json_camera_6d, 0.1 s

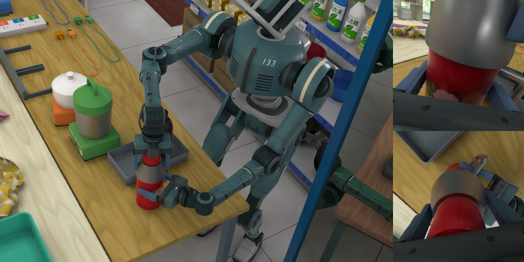R -147 111 1650, -10 74 67, 98 -3 18, 88. L -160 171 1710, -89 -30 33, 45 -57 69, 88. Base. Camera 1384, 10 -73 -67
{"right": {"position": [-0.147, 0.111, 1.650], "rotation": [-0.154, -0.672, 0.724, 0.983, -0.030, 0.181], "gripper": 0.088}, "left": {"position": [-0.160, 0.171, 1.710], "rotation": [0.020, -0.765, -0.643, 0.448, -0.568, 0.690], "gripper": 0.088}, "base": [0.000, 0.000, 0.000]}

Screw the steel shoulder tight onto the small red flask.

{"right": {"position": [-0.147, 0.110, 1.652], "rotation": [0.293, -0.622, 0.726, 0.951, 0.265, -0.157], "gripper": 0.075}, "left": {"position": [-0.160, 0.172, 1.709], "rotation": [0.018, -0.760, -0.649, 0.442, -0.576, 0.687], "gripper": 0.082}, "base": [0.000, 0.000, 0.000]}
